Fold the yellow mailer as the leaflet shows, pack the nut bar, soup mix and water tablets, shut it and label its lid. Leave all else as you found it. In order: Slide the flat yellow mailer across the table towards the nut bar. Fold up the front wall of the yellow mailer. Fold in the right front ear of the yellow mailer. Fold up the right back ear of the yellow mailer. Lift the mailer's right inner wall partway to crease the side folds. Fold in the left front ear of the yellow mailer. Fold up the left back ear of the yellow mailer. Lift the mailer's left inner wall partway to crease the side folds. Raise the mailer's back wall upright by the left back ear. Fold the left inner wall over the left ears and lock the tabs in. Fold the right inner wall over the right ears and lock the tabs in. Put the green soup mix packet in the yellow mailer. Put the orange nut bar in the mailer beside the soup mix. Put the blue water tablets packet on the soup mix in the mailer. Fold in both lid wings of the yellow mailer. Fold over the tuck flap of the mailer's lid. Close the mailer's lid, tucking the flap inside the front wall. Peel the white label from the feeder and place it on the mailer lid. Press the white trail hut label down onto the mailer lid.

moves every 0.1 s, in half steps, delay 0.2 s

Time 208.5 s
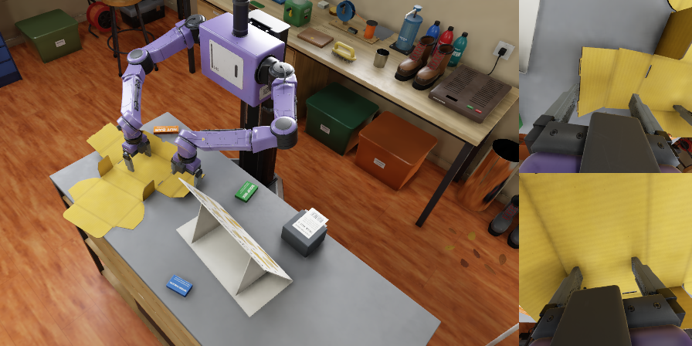C549 R392811532500600500449500414092e387745615 L445800502489599506414487550093e533732500

L508560489e502528502
R500528500500498500500 L496542497
L487518504503500505500
L483484504508500513500
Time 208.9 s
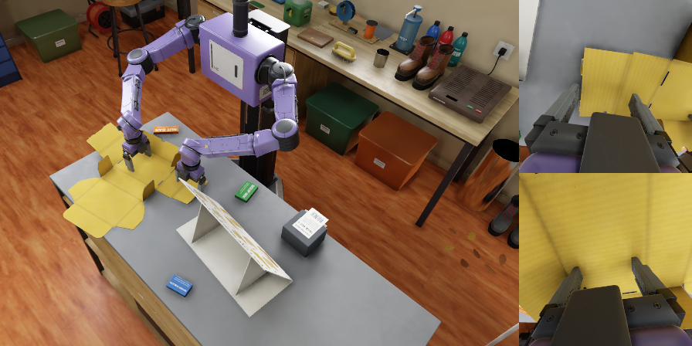C549 R392811532500600500449500414092e387745615 L448809500489599506414487550093e535736500

L485460504515500524500
R500528502 L481440505521500535500
L476430511525500540500
L465422515526500542500
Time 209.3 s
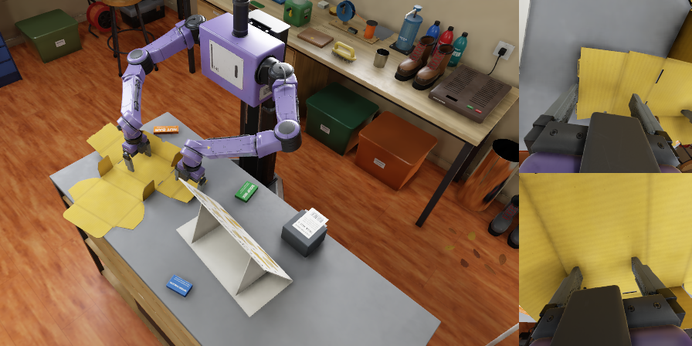C549 R392811532500600500449500414092e387745615 L446806501481598511416479549093e537736501

L454416522525500540493e536500505
L446416527519500533500e516498502
L441422530513500522489e490500499
L435432533508500513500e466494495
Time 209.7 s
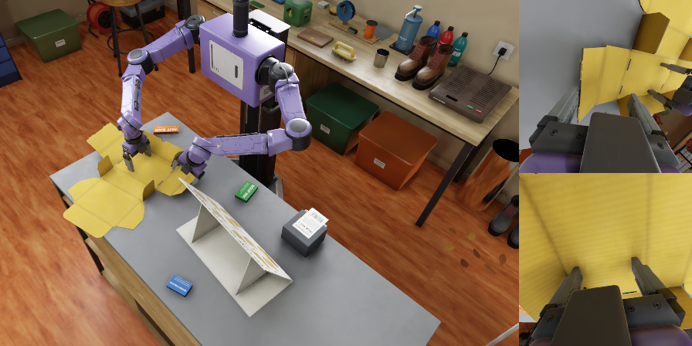C549 R392811532500600500449500414092e387745615 L442793504460589523423454545087e545735501

L430446536505500507487e449492493
L424460540
L422472539502500502493
L430482534
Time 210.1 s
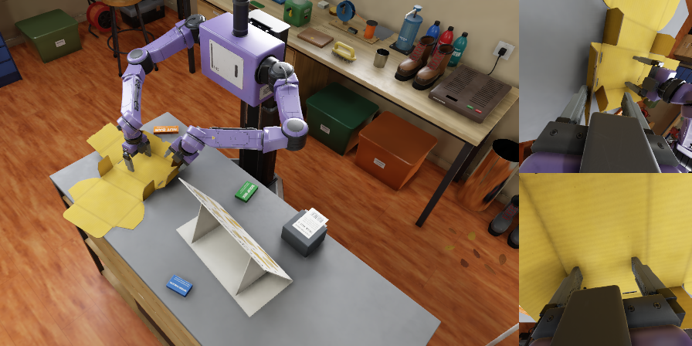C549 R392811532500600500449500414092e387745615 L430781511453584527427446543063e539733500

L448488525500500500500
L477482509497500493500
L503470492492500487491
L519460482489500480500
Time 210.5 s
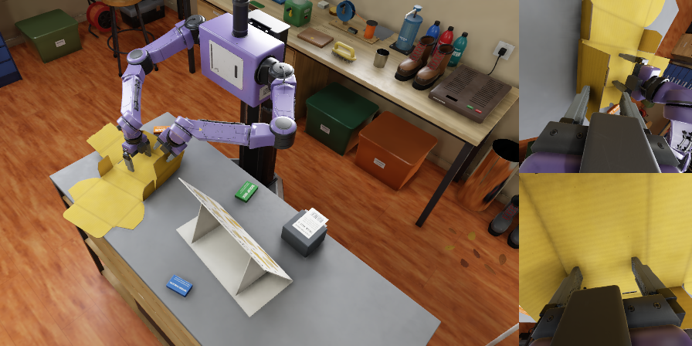C549 R392811532500600500449500414092e387745615 L422778516453584527427446543056e531732500

L523464481487500478500
L514476486490500482500e492478501
L506488489
hold
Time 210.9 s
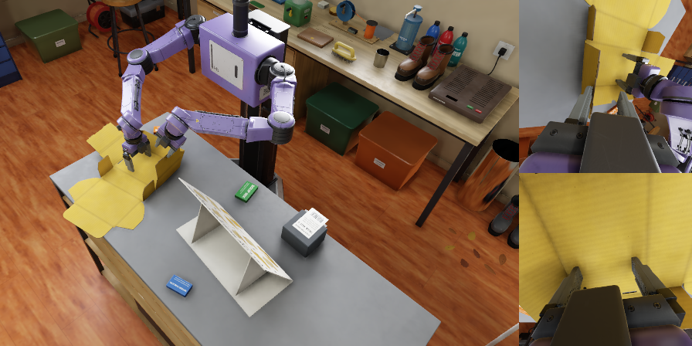C549 R392811532500600500449500414092e387745615 L425771514463591521422458546047e528725500

hold
hold
hold
L480522473491500491494
L463540446482498483488
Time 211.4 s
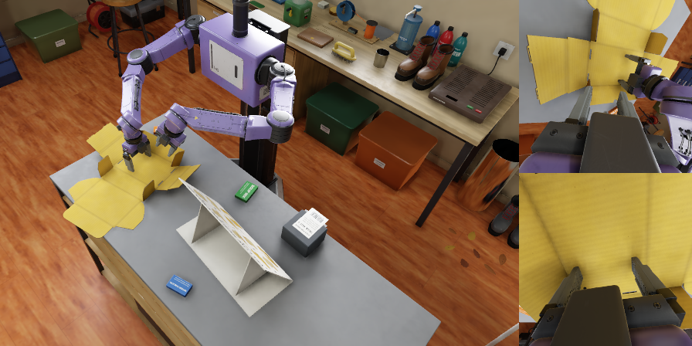C549 R392811532500600500449500414092e387745615 L425770513465591520421459546047e528725500

L450554426475498476500
L445558419471498474494e402500520
L445558417471498474500e401508526
L445558415469498475494
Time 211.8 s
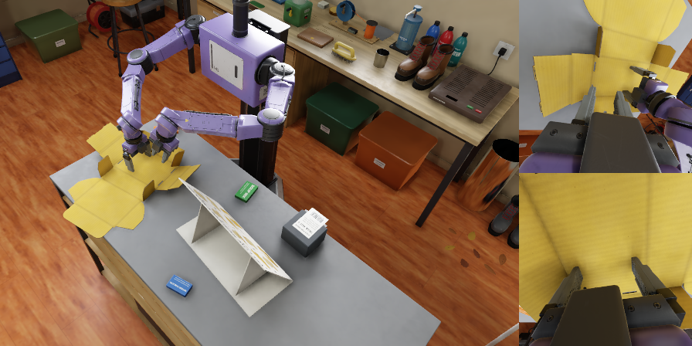C549 R392811532500600500449500414092e387745615 L419777504475596510417473550029e516724502

L445556415471498476500
L449554422471498478500
L462538444478498483500
L477524466
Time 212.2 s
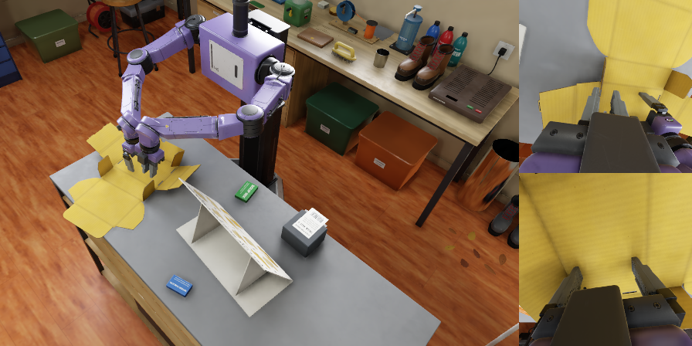C549 R392811532500600500449500414092e387745615 L411786491489599494415493551023e499726508

hold
hold
hold
hold
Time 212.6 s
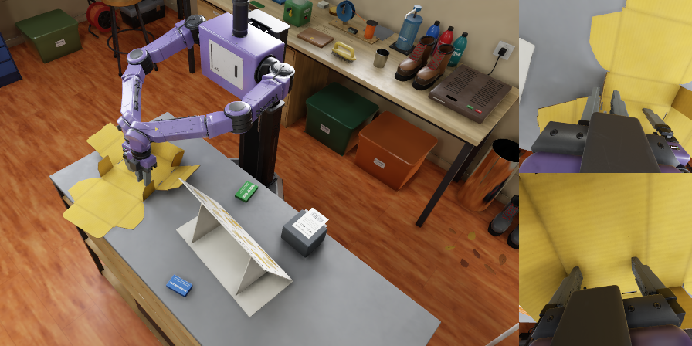C549 R392811532500600500449500414092e387745615 L408788487493599488414500551023e493727511

L497526495500500500497
R500528500 L497548495e498526502
L497568495e497536504
R500526500 L495570495500502500500
L497554495
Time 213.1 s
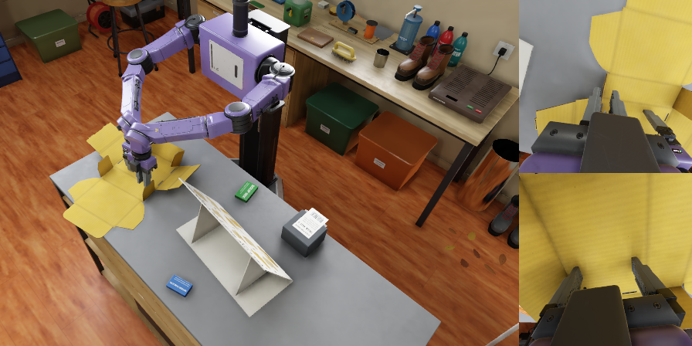C549 R392811532500600500449500414092e387745615 L408792487492599488414500551020e493730512

L497536495
L497518495
hold
hold
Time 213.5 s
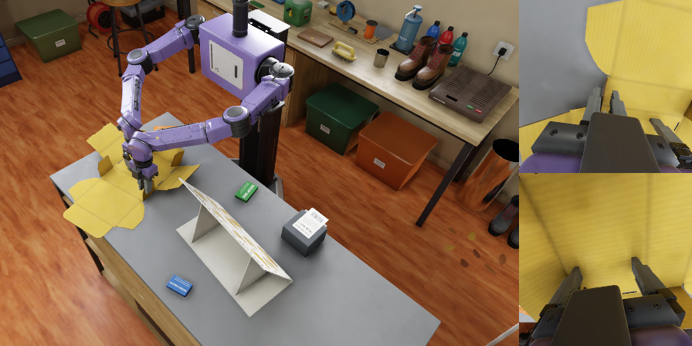C549 R392811532500600500449500414092e387745615 L408800487492599487415500552020e492733512

L498504498502500498497
hold
L498504498502500500497
L497504495500500500500
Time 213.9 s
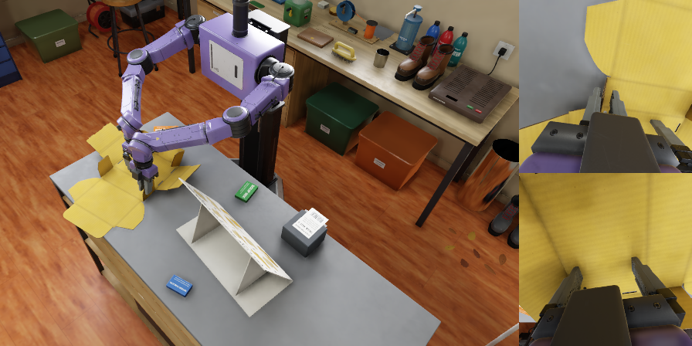C549 R392811532500600500449500414092e387745615 L408801487493599488415500552017e492733513

L497504495500500500497
hold
L497504495500500500497
hold
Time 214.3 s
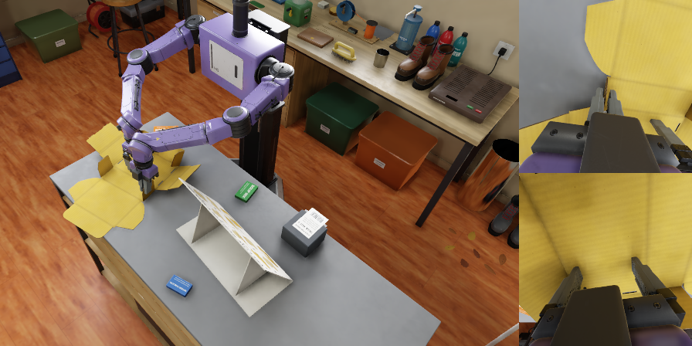C549 R392811532500600500449500414092e387745615 L408801487492599488415500552011e492733512

L499504496500500500497
hold
hold
hold
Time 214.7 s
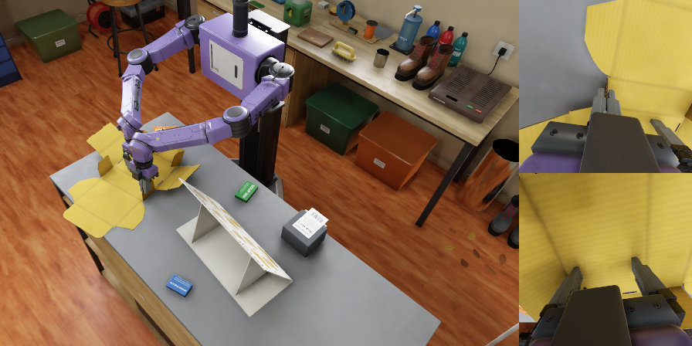C549 R392811532500600500449500414092e387745615 L408801487492599488415500552006e492733512

L501498504
L505490511
L509484520500500500500
L509480522500500500500
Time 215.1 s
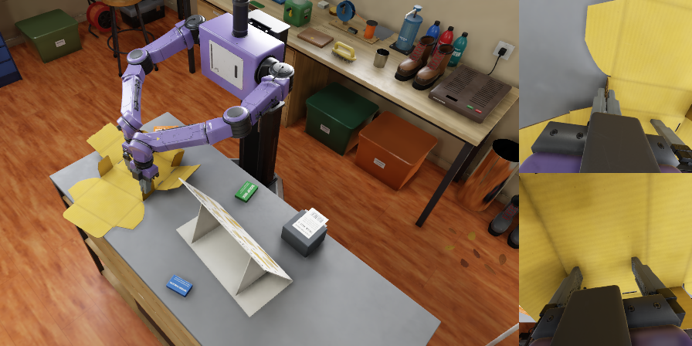C549 R392811532500600500449500414092e387745615 L409800488492599487415500552006e493732512

L506482517
L503486510
hold
hold
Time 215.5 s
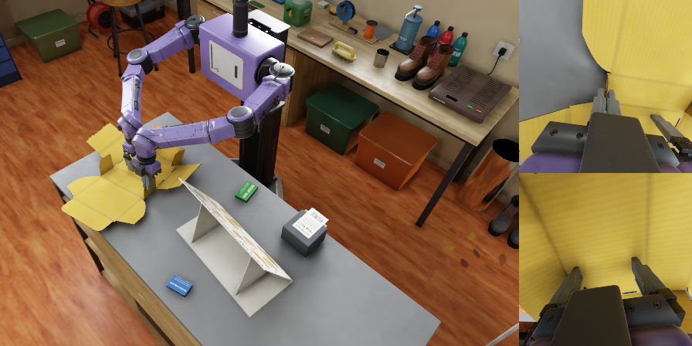C549 R392811532500600500450500414092e387745615 L410799490492599486414500551005e496731510

hold
hold
L505490511
L511486522500502500500e520492489
L519484535498502500500e529488484
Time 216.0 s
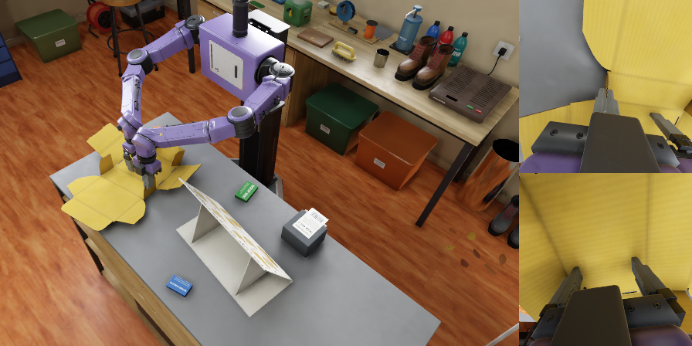C549 R392811532500600500450500414092e387745615 L410798491492599487414500551002e496730510

L522486542
L524492544500504500500
L522498544500504498507
L522504544502504498500
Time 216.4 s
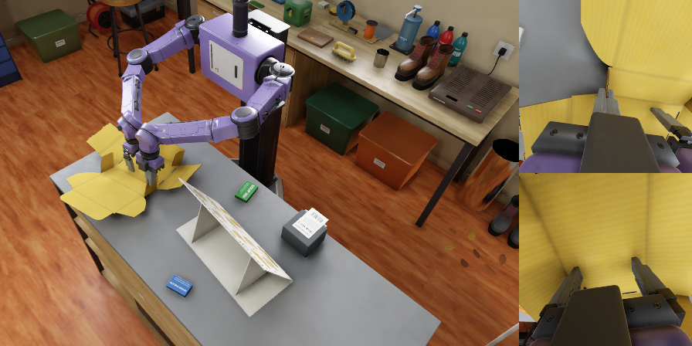C549 R393811532500600500450500413092e387745615 L413796495490598484414500550003e501728507

L524510546503504496500
L522518544502502498500e517500492
L522524542500502498500e519506493
L521532539
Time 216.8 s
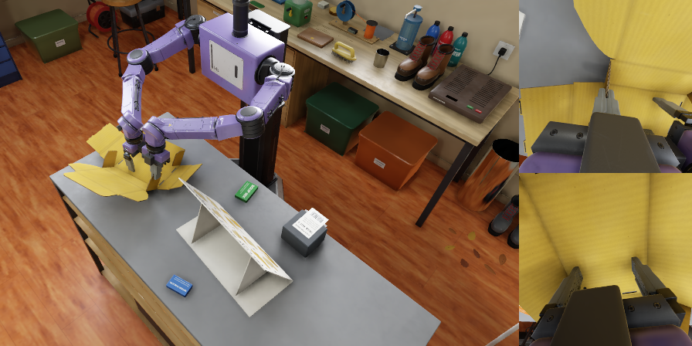C549 R393811532500600500451500413092e387745615 L417796502489598483414499551003e505726505

L521538537
L518542533500502498500
L516546529
L509542520
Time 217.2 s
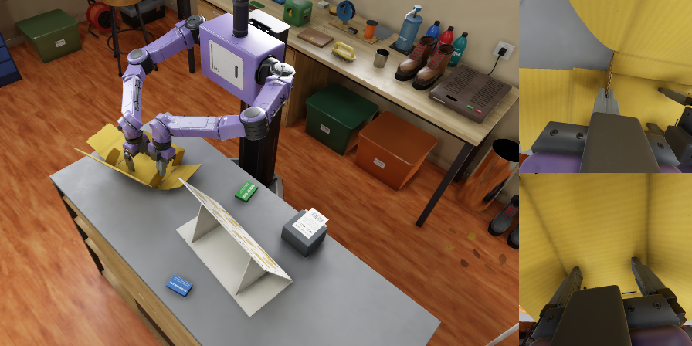C549 R393811532500600500451500413092e387745615 L420798507488598482414499551003e507727505

R496526499500504500500
L500526502
hold
hold
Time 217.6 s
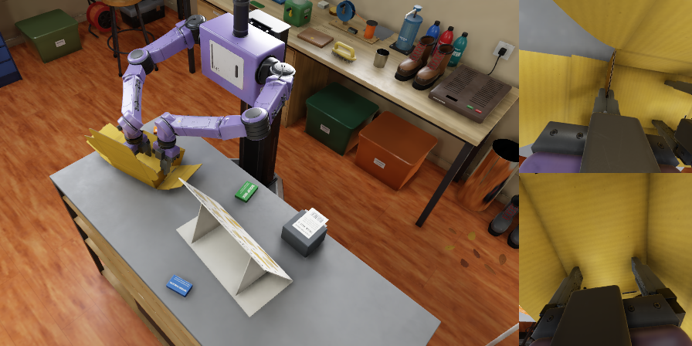C549 R393811532500600500451500413092e387745615 L423801511488597480414499551003e508727504

hold
hold
R498482500
R498440502500506500500
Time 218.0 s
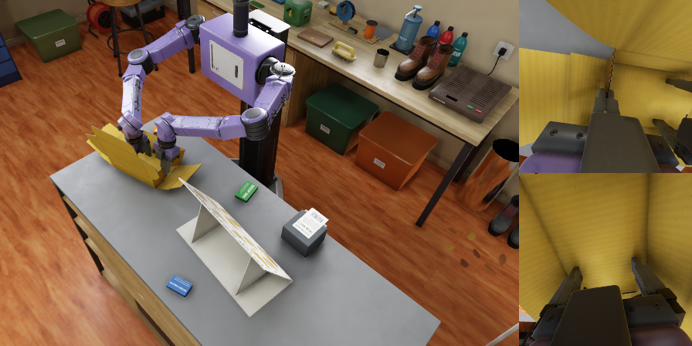C549 R393811532500600500451500413092e387745615 L423802512488597481414499552003e508727504

R495398505e475446517
R488374510498504500497e475442519
R469384530e469448536
R447406549500502500505e462454553
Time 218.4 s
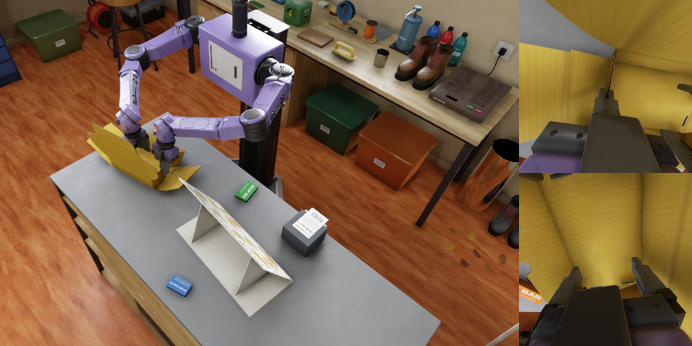C549 R392799533500600500448500414089e384739617 L422802511488598481414500552003e508728504

R427444572e457474575
R426474582e458488583 Le504512501
R444494565e470498566
R468502538
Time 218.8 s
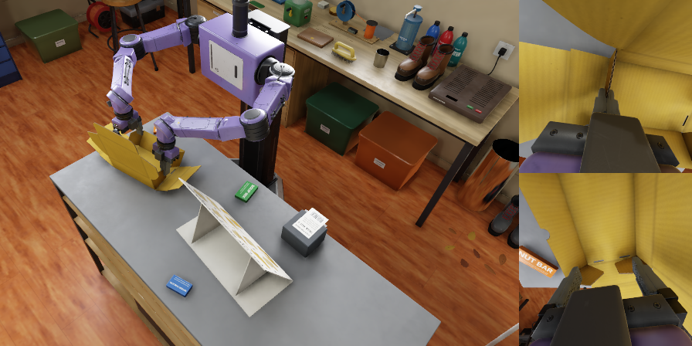C549 R384787541500600499448499415094e379734624 L422802511488598482414500552003e508727504

hold
R496502501
hold
hold
